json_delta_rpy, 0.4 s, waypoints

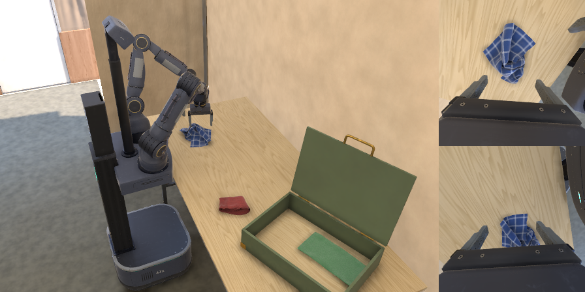R 391 28 181, 0 0 -100, -95 33 0, 106. L 392 184 182, 0 0 -100, -95 -31 0, 105. Base. Camera -260 -1731 1387, 32 74 -59, 92 -40 0

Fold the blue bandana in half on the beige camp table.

{"right": {"position": {"x": -0.1, "y": 0.2, "z": 0.0}, "rotation": {"roll": 0.1, "pitch": 0.0, "yaw": 0.0}}, "left": {"position": {"x": -0.1, "y": 0.2, "z": 0.0}, "rotation": {"roll": 0.1, "pitch": 0.0, "yaw": 0.0}}, "base": {"forward": 0.4, "left": 50.7, "turn_left": 0.0}}
